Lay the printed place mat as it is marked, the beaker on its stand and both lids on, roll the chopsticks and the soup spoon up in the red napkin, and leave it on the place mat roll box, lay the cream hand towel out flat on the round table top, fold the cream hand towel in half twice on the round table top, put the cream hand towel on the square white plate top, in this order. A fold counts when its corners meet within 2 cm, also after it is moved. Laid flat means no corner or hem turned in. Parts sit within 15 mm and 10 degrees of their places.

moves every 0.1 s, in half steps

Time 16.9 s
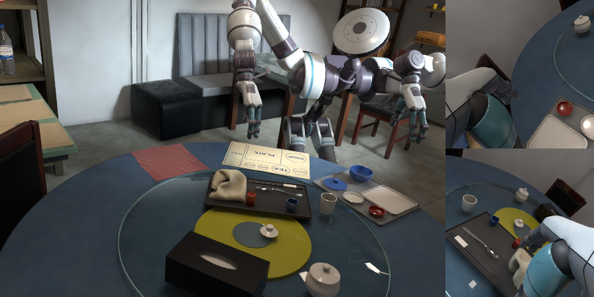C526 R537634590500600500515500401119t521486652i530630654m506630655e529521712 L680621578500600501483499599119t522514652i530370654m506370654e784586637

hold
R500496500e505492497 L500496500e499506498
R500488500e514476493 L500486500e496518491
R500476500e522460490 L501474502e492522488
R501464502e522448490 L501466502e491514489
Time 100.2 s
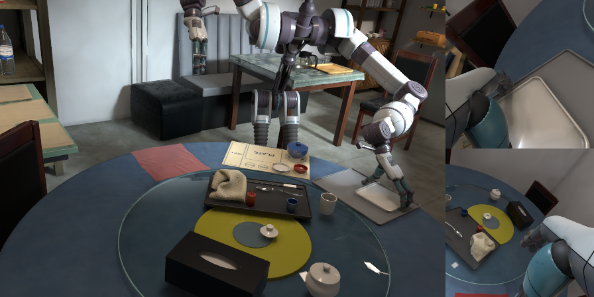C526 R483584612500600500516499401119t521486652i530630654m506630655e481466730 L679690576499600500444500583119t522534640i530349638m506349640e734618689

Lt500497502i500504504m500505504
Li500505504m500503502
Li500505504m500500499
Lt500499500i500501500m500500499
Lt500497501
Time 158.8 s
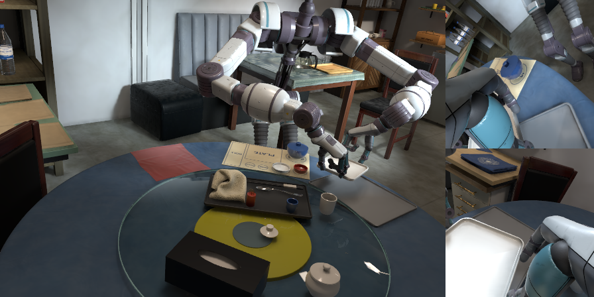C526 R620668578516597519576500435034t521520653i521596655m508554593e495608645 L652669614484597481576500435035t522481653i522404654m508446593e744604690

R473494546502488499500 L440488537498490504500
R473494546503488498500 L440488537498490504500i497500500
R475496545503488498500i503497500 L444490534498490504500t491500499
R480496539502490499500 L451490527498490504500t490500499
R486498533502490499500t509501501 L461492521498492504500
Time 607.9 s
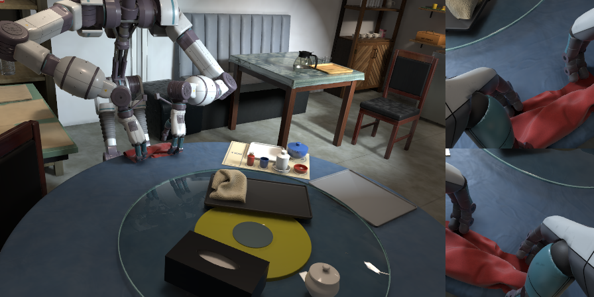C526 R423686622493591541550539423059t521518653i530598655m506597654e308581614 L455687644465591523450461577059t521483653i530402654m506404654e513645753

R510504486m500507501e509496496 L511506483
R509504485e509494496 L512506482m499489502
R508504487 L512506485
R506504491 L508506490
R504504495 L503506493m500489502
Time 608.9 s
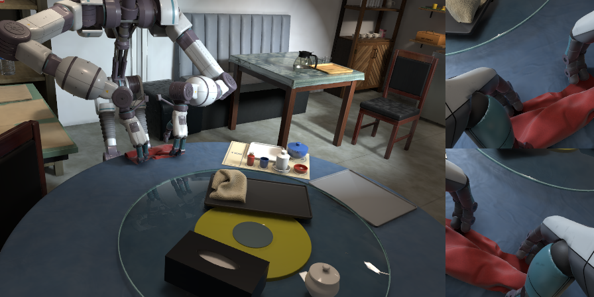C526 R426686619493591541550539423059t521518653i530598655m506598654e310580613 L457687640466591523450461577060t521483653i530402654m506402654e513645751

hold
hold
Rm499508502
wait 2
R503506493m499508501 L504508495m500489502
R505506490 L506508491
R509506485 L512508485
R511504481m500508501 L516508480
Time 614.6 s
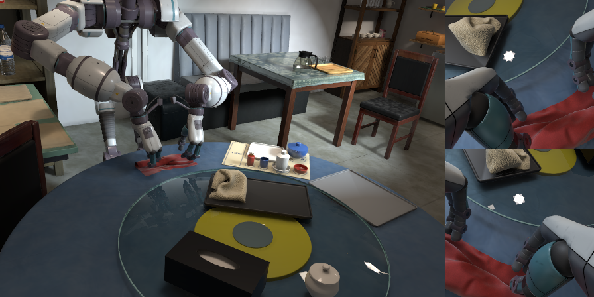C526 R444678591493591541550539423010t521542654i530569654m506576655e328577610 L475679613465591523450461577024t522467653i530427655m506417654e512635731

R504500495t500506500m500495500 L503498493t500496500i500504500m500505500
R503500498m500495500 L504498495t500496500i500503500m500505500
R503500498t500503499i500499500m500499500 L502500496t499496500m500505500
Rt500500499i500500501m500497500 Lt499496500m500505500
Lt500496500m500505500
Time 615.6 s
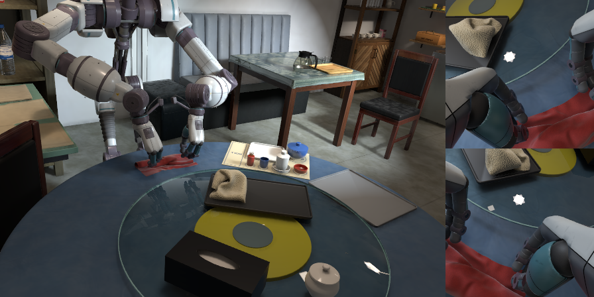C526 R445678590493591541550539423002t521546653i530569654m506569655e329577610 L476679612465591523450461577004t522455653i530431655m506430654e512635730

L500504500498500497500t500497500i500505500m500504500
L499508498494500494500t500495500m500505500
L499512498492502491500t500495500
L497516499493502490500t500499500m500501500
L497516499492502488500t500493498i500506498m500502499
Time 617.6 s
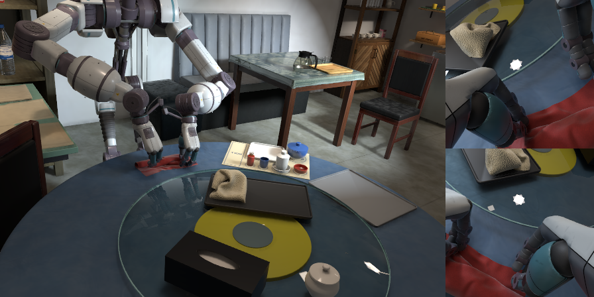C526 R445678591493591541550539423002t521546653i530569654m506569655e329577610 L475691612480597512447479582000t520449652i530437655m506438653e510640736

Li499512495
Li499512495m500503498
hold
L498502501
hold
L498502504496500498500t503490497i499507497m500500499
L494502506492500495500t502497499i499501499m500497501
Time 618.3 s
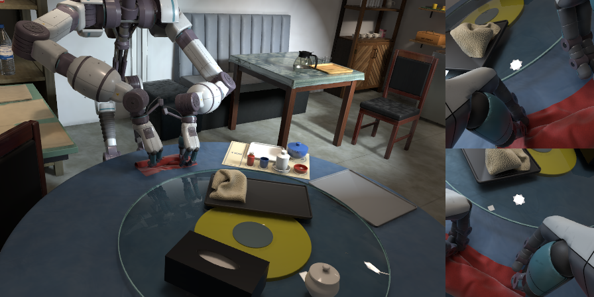C526 R445678591493591542550539423002t521546653i530569654m506569655e329577610 L475691612481597511447480582000t520449652i531438655m506438653e510641736

L495502508492500495500t501505501i500493500m500492502e508502516
L495502508493500497500t501503501i499495500m500496501
L497502507495500496500t501506501i499492500m499493501
L496502505496500498500t500502500i500497500m499495501
R499500498 L496504505496500498500t500505500i500494500m499491501
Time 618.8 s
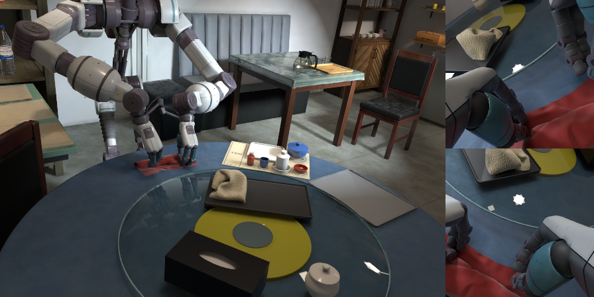C526 R445678591493591541550539423002t521546653i530569654m506569655e329577610 L474690613484599506446487583002t521453653i530430654m506432653e511641739

L497502507496500498500t500502500i500497500m500493502
L499502506t500505500i500493500m500490502
L498504504497500499500t500503500i500496500
L498504504497500499500t500506500i500496500m500489502
L498504504t500503500i500500501
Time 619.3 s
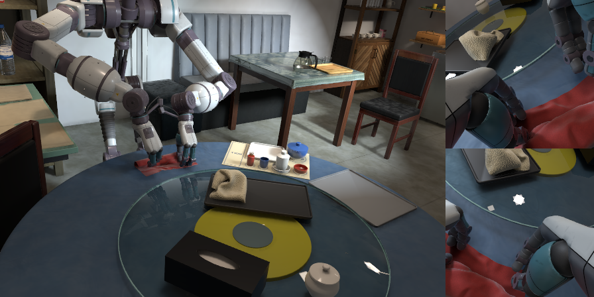C526 R445678590493591541550539423002t521546653i530569654m506569655e329577610 L473690615486599503446490584014t521459653i530423654m506425653e512642741

L498504504499500498500t500505500i500497500m500488502
L498504504499500498500i500499500m500490503
L496504505t501506500i500495499m500488502
L496504505498500501500t501503500i500498500m500491502
L498506504497500499500t500505500i500495500m500488502
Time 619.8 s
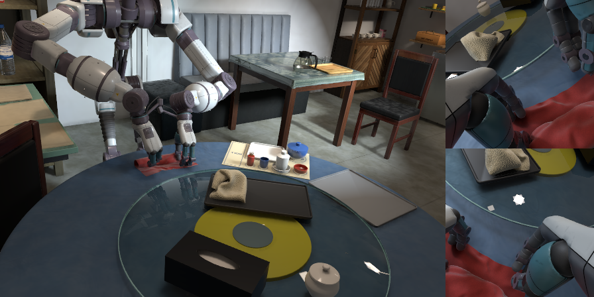C526 R444678590493591541550539423002t521546653i530569654m506569655e329577610 L472690616487599502446492584027t521465653i530419654m506416654e512643743

L498506504m500491502
L498506504t500506500i500494500m500488502
L498506504t500504500i500498500m500490502
L499506506500500500500t500506500i500496500m500488502
Lt500506500i500495500m500487502
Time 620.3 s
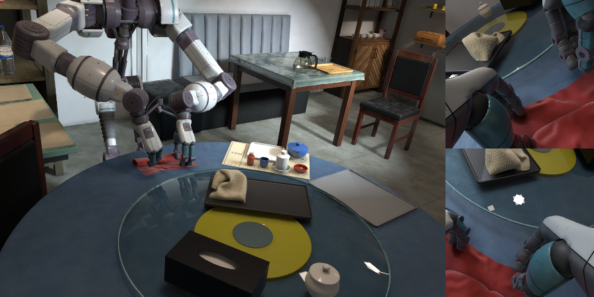C526 R444678590493591541550539423002t521546653i530569654m506569655e329577610 L472690617488599500446493584039t521471653i530413654m506409654e512643744

L499506503
Lm499490502
hold
Lm499494502
Lt501500500
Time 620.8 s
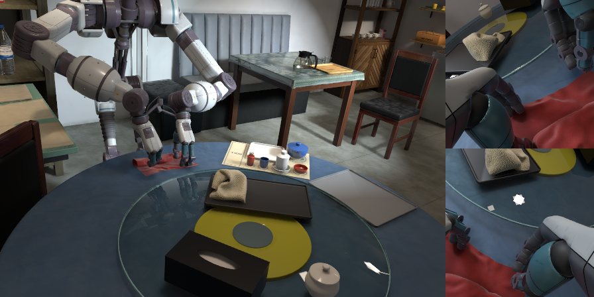C526 R444678590493591541550539423002t521546653i530569654m506569655e329577610 L471690617489599500446494584048t521475653i530409654m506405654e512643744

Lt501496500i500503500m500499501
L503506498t501492499i500505499m500501500
R502500499 L503504498m500502500
L502496499m500502500
R500498500 L502488499t500500501
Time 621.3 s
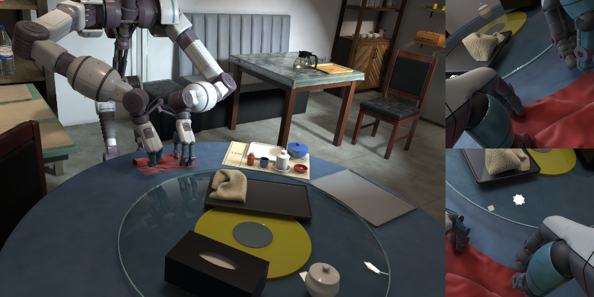C526 R445678590493591541550539423002t521546653i530569654m506569655e329577610 L471690617488599500446494584038t522468652i530413654m506406654e512643744

R500496500 L503480498t499502501i500499501
L503476498t499508501i500495501m500501501
R500498500 L503476498
R500498500 L502476496e507486493
L502476496
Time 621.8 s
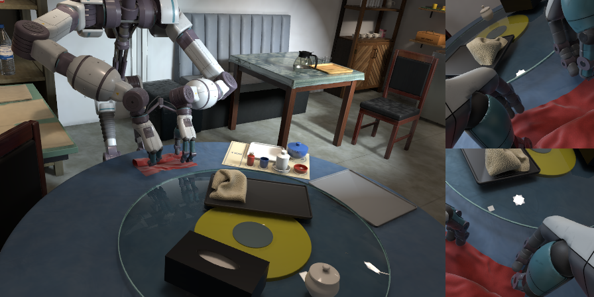C526 R445677590493591541550539423002t521546653i530569654m506569655e329577610 L472684617488599500446493584046t521475653i530409654m506408655e513641743

R498498497499498498500 L505476497500502500500
R492502495497492495500 L509482499497506499500
R486500490493486490500 L516484502494510499500
R484500487490482488500 L520490506493514497500
R481500486490480488500 L526496507492520498500
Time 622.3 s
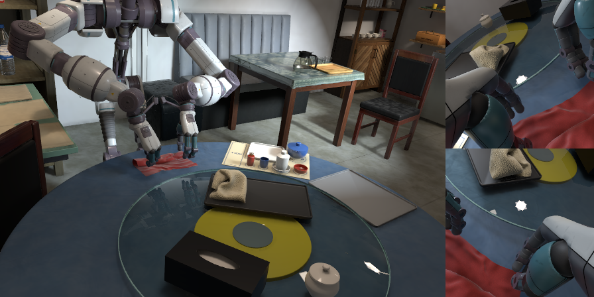C526 R443677589495592538557534425002t521546653i530569654m506569655e324577611 L474680616489599499450495586047t521475653i530409655m506408655e516639745

R480502484488478486500 L530500509490524499500
R478502481488476486500 L533500510489524498500
R478504481488476486500 L533500510489524498500
R479502483490478485500e464502507 L532500508491524497500
R479504483489478483500 L533502510491524497500
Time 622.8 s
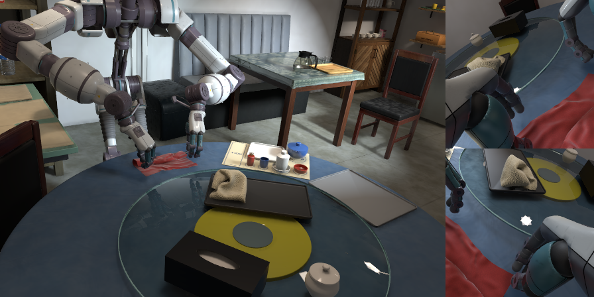C526 R438678583500596527576518437002t522546653i530569654m506569655e314579612 L483679618491599492471505595047t521476653i530409655m506408655e523634755

R481500482487478484500 L533502510489524498500
R479504483488478486500 L534502509489524498500
R479502483488476486500 L533500510490524499500e528470532
R478504481490476485500 L533500510490524499500e529466529
R478504481490478485500 L533500510489524498500
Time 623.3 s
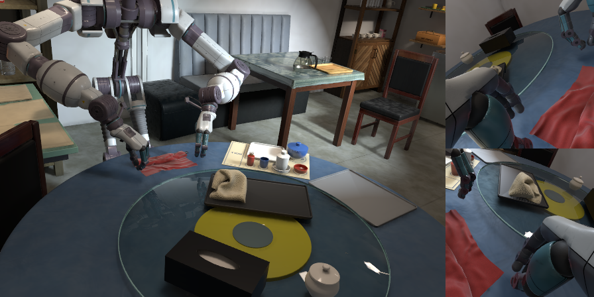C526 R433678578508598517588501453002t522546653i530569654m506569655e305582615 L491679621491598485492514599047t521476653i530409655m506408655e530628763

R479504483488478486500 L532504508489524498500
R479504483488476486500 L532502508489524498500
R479502483488476486500 L533500510492524498500
R477504479488478486500 L533500510492526498500
R478504481487478484500 L534500509489526498500
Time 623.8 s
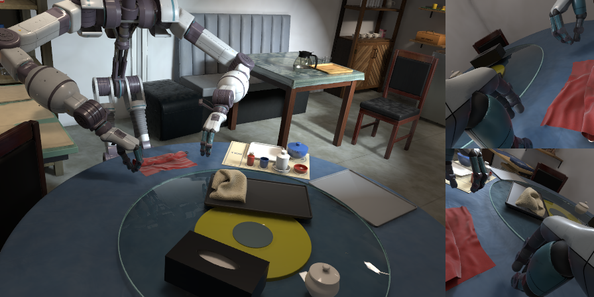C526 R428679573517598509595486472002t521546653i530569654m506569655e298589619 L499680623489597479514523596047t521476653i530409655m506408655e536620769

R479506483489476483500 L534502509489524498500
R478504481487476484500 L533502510491524497500
R477504479488476486500 L532500508492524498500
R480502480488478486500 L532502508492524498500
R481504482488478486500 L532502508492522498500
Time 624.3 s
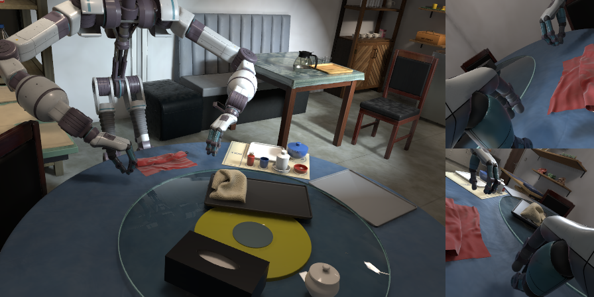C526 R423679568529596504596472494002t522546653i530569654m506569655e293601624 L507680625486595472534531589047t521476653i530409655m506408655e538614771

R484504487491482489500 L523502506492518498500
R488504489495486492500 L515502505494512499500
R494502494497492495500 L508500502497508499500
Re502498499 L506500501
R500500500
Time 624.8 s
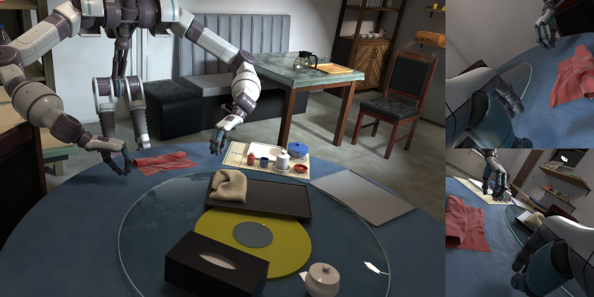C526 R420680566535594502594465505002t522546653i530569654m506569655e293606626 L511679625484594470543534584047t521476653i530409655m506408655e537617772

hold
hold
R502500503501504502500i500501500m500501500 L494500499500496500500t500498500i500501500m500502500
R506498506503508505500 L492500498503492501500t500495500i500505500m500506500
R512498511504512509500 L483500497506488501500m500505500
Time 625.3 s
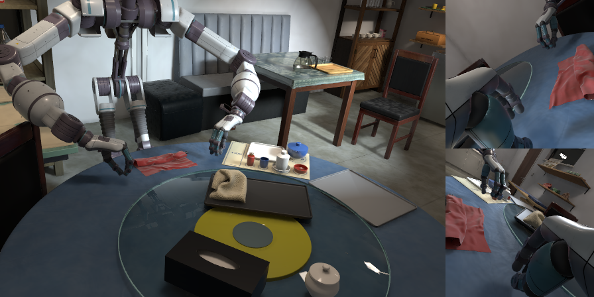C526 R421680566533594502594467503003t522546653i530570654m506570655e293605625 L510680625485594470541533585043t521474653i530410655m506411655e538616772

R516498518505518511500 L478500495507482500500t500499500i500501500m500501500
R521500522507522514500 L471500495509478499500t501494499i500503499m500502499
R521498522507524514500 L471498495509476499500t500501500i500500501m500501500e506484491
R524496522507524514500 L468500495508476502500t500497500i500503500m500503500e499498491
R523498524507524514500 L468500495508474502500t500493499i500506499m500503499e493516493
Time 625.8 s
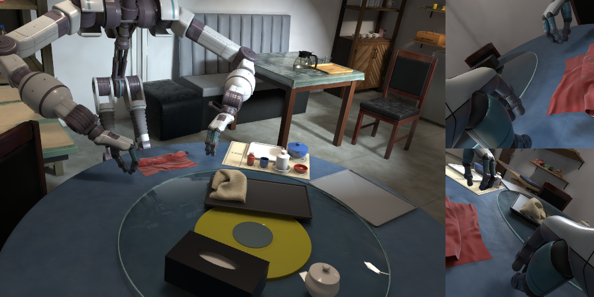C526 R425680571522597503596478483003t522546653i530570654m506570655e295594621 L504680624490596475524527593035t521470653i530414655m506414655e539613770

R523498524508524516500e527434473 L468502495510474501500t500500501i500500499m500499500
R521498522508524516500e533436474 L470500494510474501500i500498500
R522494519507524514500e535444477 L471498493508474502500
R521500522508524516500 L468500495508474502500t500502500
R521500522508526516500 L470502494509474499500
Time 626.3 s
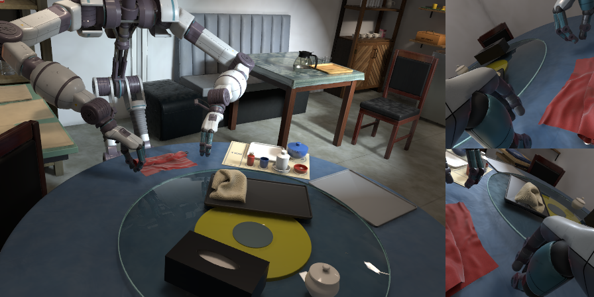C526 R430680577510599506593493463003t522546653i530570654m506570655e302581615 L496681623493598481502519598035t521470654i530414654m506414654e535621768

R523496521507526514500 L468498492509476499500
R521498522507524514500 L470500494510474501500
R521500522508524516500 L468500495510474501500
R522498519508526516500 L470500494509474499500
R522498519507526514500e541492490 L470502494509476499500
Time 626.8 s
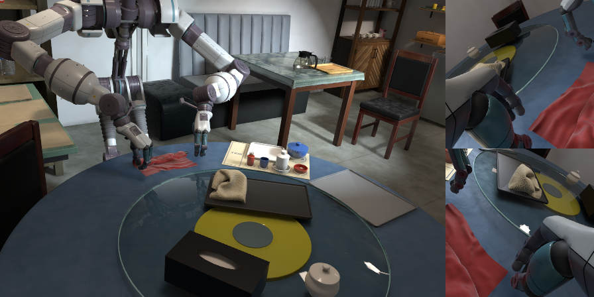C526 R435679583499599512582508443003t522546653i530570654m506570655e310580613 L489680622496599488480511597036t521470653i530414654m506414655e529629761

R523498521507524514500 L467502493510476501500
R523498521507522514500 L467500493510476501500
R521502522508524516500 L470502494510476501500e476518456
R520500520505524516500 L472502494510476501500e477516458
R519502518504520514500 L477504494509480499500e479514464
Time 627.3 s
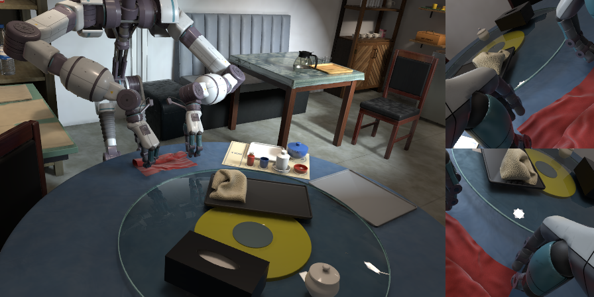C526 R440679588490597520566522428003t522546653i530570654m506570655e321579611 L481681620497600496459503591036t521470653i530414654m506414655e522635751

R514506515505516511500 L482508498507484500500e478512474
R508512509504510507500 L487514499e486510485
R503516505502504503500 L494516499502496499500
R499522503 L497522499
R499520503 L499518498
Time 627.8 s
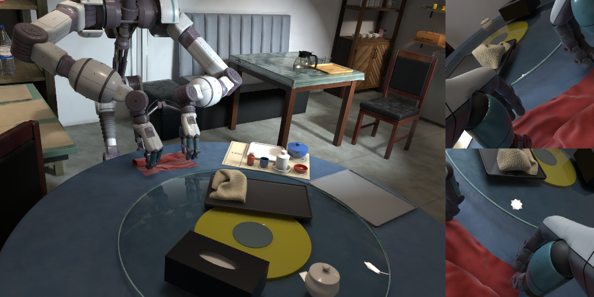C526 R442682591486596524559527424003t522546653i530570654m506570655e327580610 L478684620497600499452500588036t521470653i530414654m506414655e519637747

R498520501 L500518500
R499518503 L501516502
R498514501 L500510500
R498508501 L500508500
R500504500
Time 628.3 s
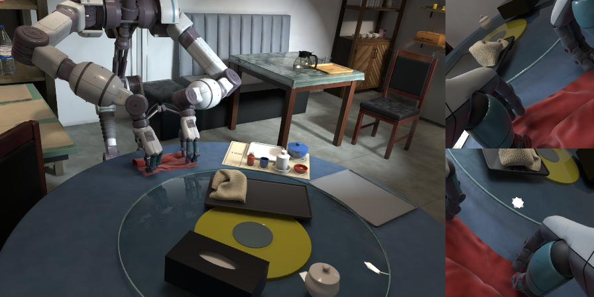C526 R442686591486596524559527424003t522546653i530570654m506570655e327582611 L478688620497600499453500588036t521470653i530414654m506414655e518639748

hold
hold
hold
R498502501
R498504501 L500502500
R498506501 L500504500
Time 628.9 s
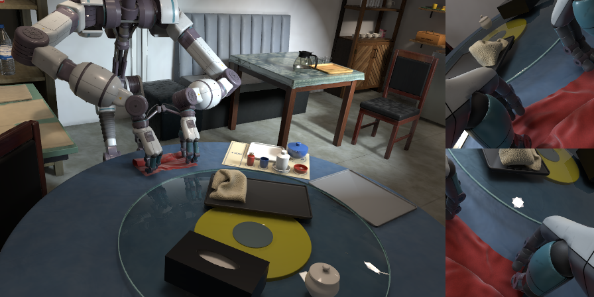C526 R442687591486596524559527424003t522546653i530570654m506570655e327583611 L478688620498600499452500588036t521470653i530414654m506414655e518639748

R500508500 L500504500
R500508500 L500504500
R500508500 L500504500
R498508501 L500506500
R498508501 L500506500
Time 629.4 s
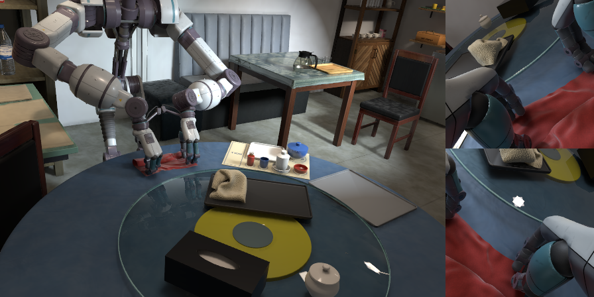C526 R442689591486596524559527424003t522546653i530570654m506570655e328584611 L478689620498600499453500588036t521470653i530414654m506414655e517639748

R498506501 L500506500
R500504500t500498500i500502500m500502500 L500504500
R498504504496500498500e496496501 L500504500
R495504508491500494500t500498500i500503501m500503500 L500506500
R494502509490500492500t500496500i500506501m499506500 L500506500
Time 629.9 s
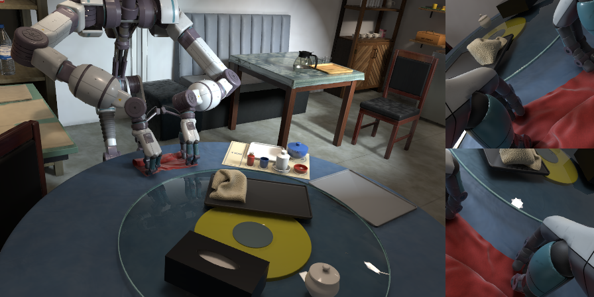C526 R441689592489597520560522423007t521544653i530571654m506572654e326584611 L478691620498600499452500588036t521470653i530414654m506414654e517639748

R494502509493500493500t500498500m500503500 L500506500
R495504508494500494500t500495500i500508500m500505500 L500506500
R495504508495500496500t500498500i500506501m500501500
R494504506495500496500t500495500i500508501m500504500 L500508500
R496504505496500498500t500497500
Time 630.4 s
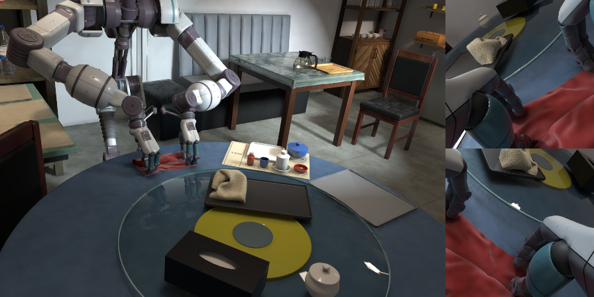C526 R440689593494599515560515422019t521538653i530578654m506578654e322585612 L478691620498600499453500588036t521470653i530414654m506414654e517640748

R496504505496500498500t500495500i501510500m500505500 L500510500
R496504505496500498500t500498500i501507501m500502500
R494506506492500495500t500495500i500510501m500504500 Lm500501500
R494506506490500492500t500497500i500507501
R496506505t500494500i500510500m500506500
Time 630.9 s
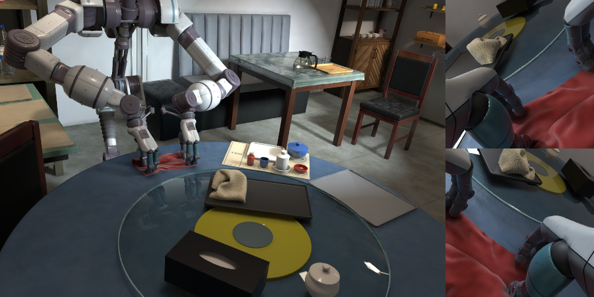C526 R439690595498600508561508421031t521533653i530586654m506583654e318587613 L478691620497600499453500588036t521470653i530414654m506414654e517640748

R498506504496500498500i500509500
R499506503497500499500i500507501e497498499
R499506503498500497500m500502501
R500506500498500497500t501501500i500506501 Lt501500500
R500508500496500498500t501505500i500499500m500499500
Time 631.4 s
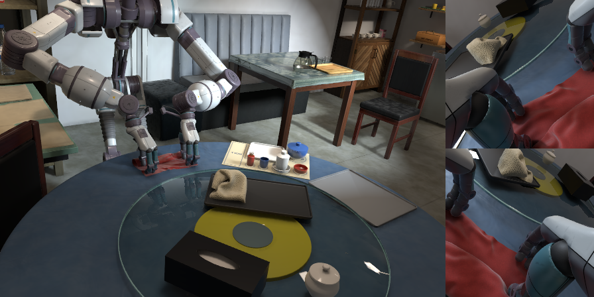C526 R438690595501600505561504421038t521530653i530592655m506587654e316588613 L478691620497600499453500588036t521470653i530414654m506414654e517640748

R500508500496500498500t501509499i500496500m500498500 Lm500500501
R500508500496500498500t501509498i500494499
R500508500t500505499m500498500 Lt501500500
R498508501499500498500t500501500i500498500 Lt501500500
R498508501499500498500t499498501
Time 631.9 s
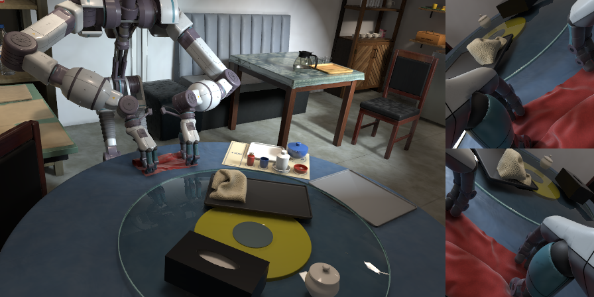C526 R439690595503600502561500421026t522538652i530586654m506585654e315590614 L478691620498600499453500588036t521471653i530414654m506415654e517640748

Rt499497501i500501500 Lm500499500
Ri500501500
hold
Rt500497501
Rt500496501 Lm500499501
Ri500501501
hold
Ri500501500
hold
R500508500
Lm500498501
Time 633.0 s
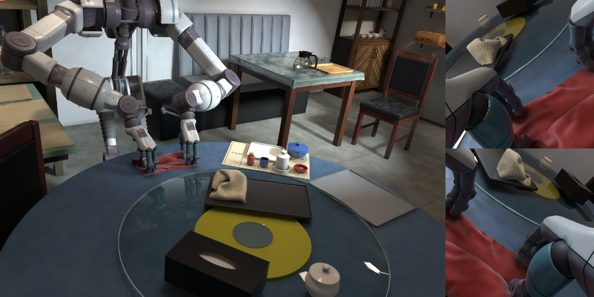C526 R439690595503600502561499421028t522537652i530588654m506584654e314590614 L478691620498600499453500588036t521470653i530414654m506414654e517640748

R500506500505500504500
R500502500514500510500t499495500m500502500
R502500499516500513500t499493500m500504500 Lt502500501
Rt500493500
Ri500499500
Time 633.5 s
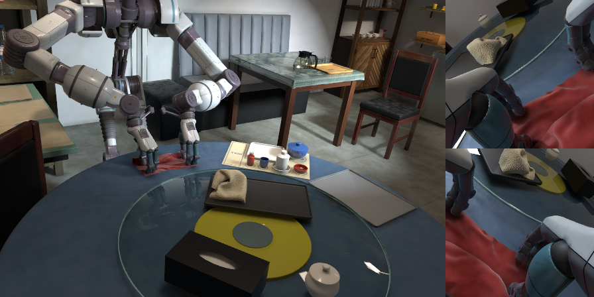C526 R439689595497600509561509421037t521530653i530589654m506587654e318587613 L478691620498600499453500588036t521470653i530414654m506414654e517640748

hold
hold
Ri500498500
L500510500
Lt501500500
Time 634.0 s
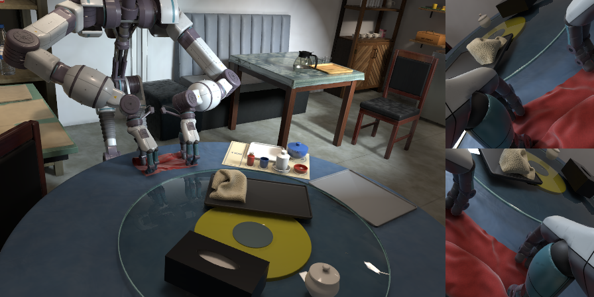C526 R439689596497600509561509421040t521528653i530588654m506588654e318587613 L478691620497600499453500588035t521470654i530414654m506414655e517640748

hold
R500506500499500498500
R498506501498500497500
R498506501495500496500i500499501
R498508501495500496500m500501501e494504502
R498508501494500494500
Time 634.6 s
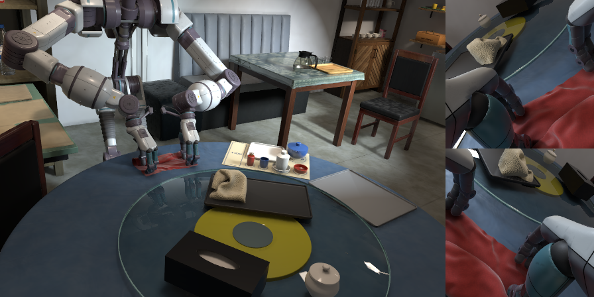C526 R438690596500600506561505421039t521528653i530587655m506588654e316588613 L478691620498600499453500588035t521470654i530414654m506414655e517640748

R498510501495500496500 Lt501501499
R498510501495500496500
hold
Ri500501499 Lm499498501
R500508500i500502499m500501500 Lt500499500m499500500
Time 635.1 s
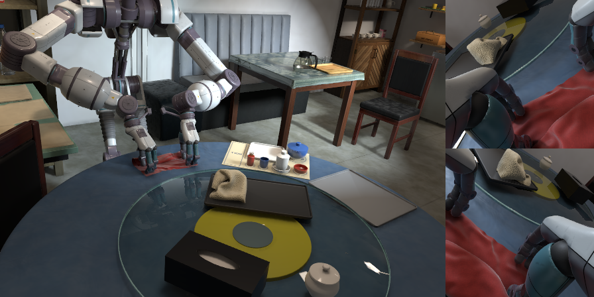C526 R438690596503600502561499421039t521528653i530587655m506588654e314589614 L478691620498600498453500588036t522471653i530414654m506414654e517640748

Lt500495500i500503500m500502500
Ri500501500 Lt500492499i500504499
Rt500500501 Lm501503499
Rt500502500i500499500 Li500502500m500502500
Rt500506499i500497499m500499500 Lt500500501i500500501
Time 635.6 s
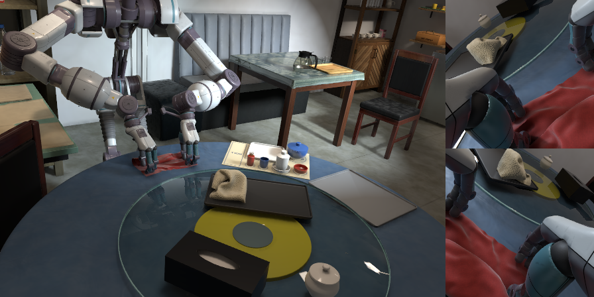C526 R438690596503600502561500421039t522528653i530588654m506588654e314589614 L478691620498600499453500588027t522464652i530418653m506416653e517640748

Rm500498500 Lt500502501i500499501
Rt500506499i500496500m500497500
R498506501t501507499i500496500m500497500 L501508502t500503500i500498500m500499500
R498506504t501510498i500493499m500495499 L499508503t500503501m500500501
R498506504t501510498m500495499 L498508504
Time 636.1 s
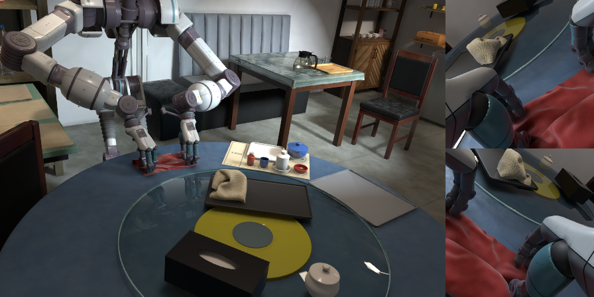C526 R438690596503600502561500421024t522538651i530582653m506585653e314589614 L478691620498600499453500588028t522465652i530417654m506416654e517640749

R498506504i500495499m500495500 L498508504t500501501i500501501m500501501
R498504504t500503500 L499508506t500498500i500502500m500501500
R498504504i500498500 L499508506t500492498i500506499m500503499
R498504504t499500501m500498501 L499508506t501486496i500510497m500506498
R498504504 L498508504t501484495i500510497m500506498
